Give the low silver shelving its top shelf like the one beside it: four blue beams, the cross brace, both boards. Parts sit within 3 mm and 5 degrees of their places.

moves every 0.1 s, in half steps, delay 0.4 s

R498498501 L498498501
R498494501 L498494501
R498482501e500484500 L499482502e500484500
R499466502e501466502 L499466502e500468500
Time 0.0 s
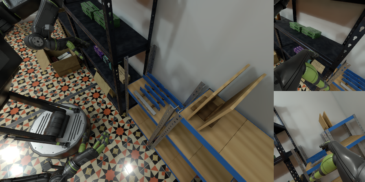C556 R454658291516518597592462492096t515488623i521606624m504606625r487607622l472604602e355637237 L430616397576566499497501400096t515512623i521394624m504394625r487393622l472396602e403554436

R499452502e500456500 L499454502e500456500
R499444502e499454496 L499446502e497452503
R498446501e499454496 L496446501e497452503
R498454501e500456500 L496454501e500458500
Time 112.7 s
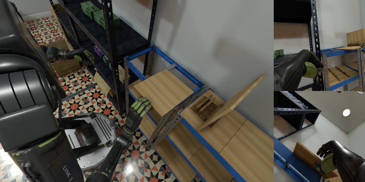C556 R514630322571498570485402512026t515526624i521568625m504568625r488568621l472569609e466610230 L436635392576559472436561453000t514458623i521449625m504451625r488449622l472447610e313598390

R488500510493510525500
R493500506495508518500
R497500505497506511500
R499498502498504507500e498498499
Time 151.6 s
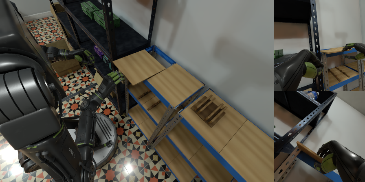C556 R479632362565533569522406526027t515526624i521568625m504567625r488568622l472570609e456625248 L436635392576559472436561454000t515458623i522449625m504451625r488449622l472447610e314598390

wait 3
R504500501
hold
R502500499
hold
R502500499
R508500506501500502500
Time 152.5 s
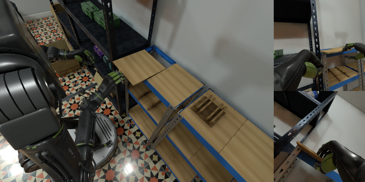C556 R480632362564534568523406526027t515526624i521568625m504567625r488568622l472570609e456625248 L436635392576559472436561454000t515458623i522449625m504451625r488449622l472447610e314598390

R513500511e510504512
R516500512e512504511
R518500513e510504512
R526500520e511504516
R534500526e514506521
R539502526r500501500e515506523
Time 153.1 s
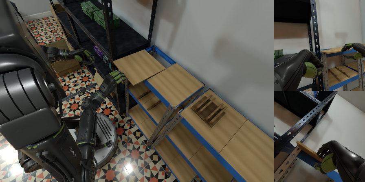C556 R481632363564535568523406526027t515526624i521568625m504567625r488567622l472570609e457625249 L436635392576559472436561454000t515458623i522449625m504451625r488449622l472447610e314598390

R539504526e515504525
R539506526e518504526
R537508527e518504526
R537506527
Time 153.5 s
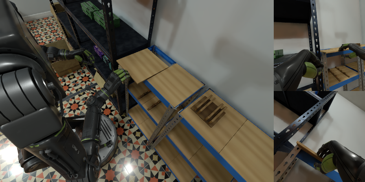C556 R487632368564535568523406526027t515526624i521568625m504567625r488567622l472570609e459626253 L436635392576559472436561454000t515458623i522449625m504451625r488449622l472447610e314598390

R536502525m500501501
R528500519
R527504513i500500501r499504502
R528504511m500505503
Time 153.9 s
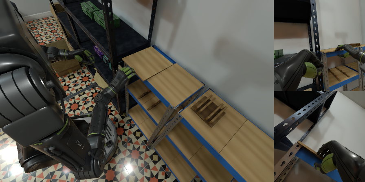C556 R495634374564535568523406526027t515526624i521568625m504567625r488568621l472570609e463627258 L436635392576559472436561454000t515458623i522449625m504451625r488449622l472447610e314598390

R527506509i500502501m500507503r499507503
R527506507i500503501r499508503
R522504504i500504501m499509504r498509503
R517500501i500505501m499510504r498510504
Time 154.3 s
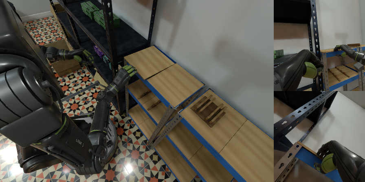C556 R497633376564534569522406525023t515526624i521565625m504563623r488563620l472570609e464628262 L435635392576559472436561454000t515458623i522449625m504451625r488449622l472447610e314598390

R512496497m499511504r498511504 Li500502500
R509492495m499511504r498511504
R493492491i500499500m500502501r500500499
R489494491m501496499r501495498
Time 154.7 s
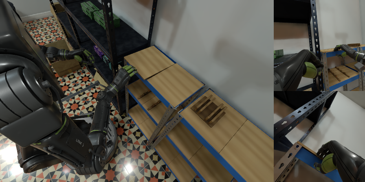C556 R497633376564534569523406525023t515526624i521565625m504563624r488564620l472570609e464628262 L436635392576559472436561454000t515458623i522449625m504451625r488449622l472447610e314598390

Rm501494498r501495498 Li499502499
Ri500499500r501497499
Rm500498499
R502500499
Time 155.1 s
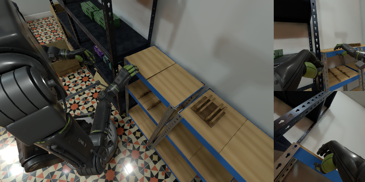C556 R498632375564535568524406526030t515526624i521569626m503573628r486572623l472570609e464628260 L437635392576559472435561454000t515458623i522449626m504451625r488449622l472447610e314598390

hold
R502500499
R504508499
R509516502
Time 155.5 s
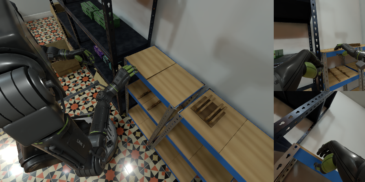C556 R497632375564535568523406526027t515526624i521567626m504568626r488568621l472570609e464628260 L436635392576559472436561454000t515458623i521449626m504451625r488449622l472447610e314597390

R512512505502500499500
R512504507
R512500505
R510500505
